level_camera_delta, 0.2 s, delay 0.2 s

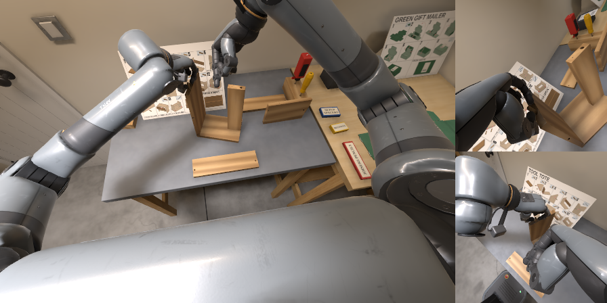R -20 306 357, -18 77 -61, -45 48 75, 0, tips 23 43 81, 23 47 124, 6 44 75, -13 40 67. L -135 421 476, 1 100 9, -35 9 -93, 4, tips 17 -31 107, 25 -61 108, 6 -43 73, -13 -40 65. Base. Head -9 62. Camera 698, 0 89 46, 100 0 0

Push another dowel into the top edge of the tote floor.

R500500500t501500499i500501500m500500500r500500500 L500486499500499501499t500500500i500500500m500500502r500500501
